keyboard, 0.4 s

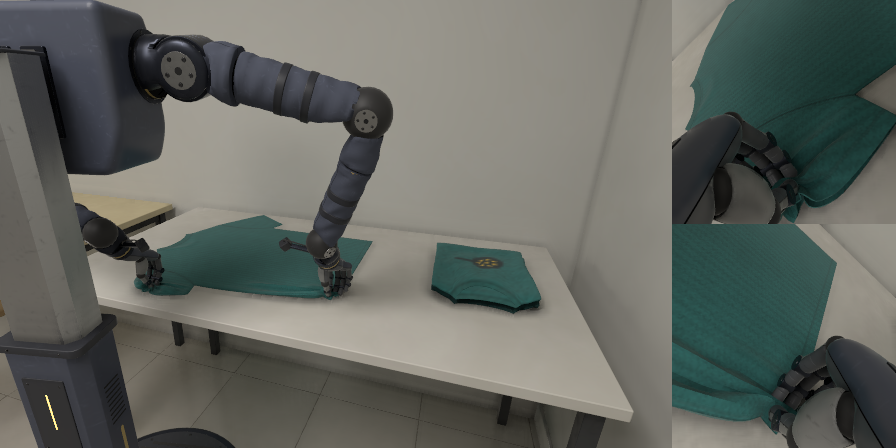R -12 526 900, 0 100 2, 30 -2 95, 2, tips 17 43 121, 21 59 124, 4 61 123, -12 59 122, -27 61 109. L -514 525 936, 1 100 1, -30 1 -95, 0, tips 16 -44 121, 21 -58 124, 4 -58 123, -12 -59 122, -27 -61 109. Base. Camera 539, 0 34 94, 100 -1 0

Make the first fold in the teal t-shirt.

R> d1 f1 w3 x2 thumb 0 2 0 index 0 -2 0 middle 0 -3 0 ring 0 -2 0 little 0 -1 0 L> d2 f1 w4 thumb 1 -4 -3 index 0 3 -1 middle 0 3 -1 ring 0 3 0 little 0 2 0
